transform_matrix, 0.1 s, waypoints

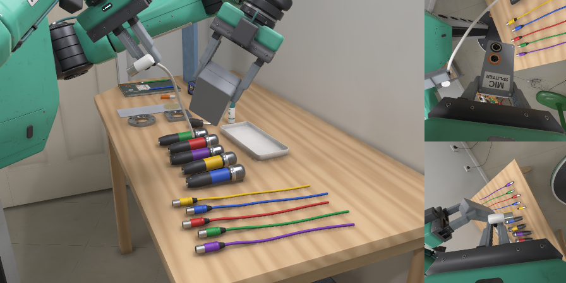R 439 129 382, 40 35 -85, -76 -38 -52, 12. L 550 171 344, -39 -32 -86, 86 21 -47, 64. Camera 893 -409 535, -48 78 -40, 85 52 0
right matrix: 0.505 -0.763 0.405 0.439 -0.857 -0.384 0.345 0.129 -0.108 -0.521 -0.847 0.382; gripper: 0.012
left matrix: -0.331 0.859 -0.390 0.550 0.923 0.209 -0.322 0.171 -0.195 -0.467 -0.863 0.344; gripper: 0.064

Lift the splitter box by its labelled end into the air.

right matrix: 0.617 -0.667 0.417 0.445 -0.786 -0.504 0.357 0.157 -0.028 -0.548 -0.836 0.382; gripper: 0.000
left matrix: -0.351 0.847 -0.399 0.550 0.908 0.205 -0.365 0.160 -0.227 -0.490 -0.841 0.354; gripper: 0.054
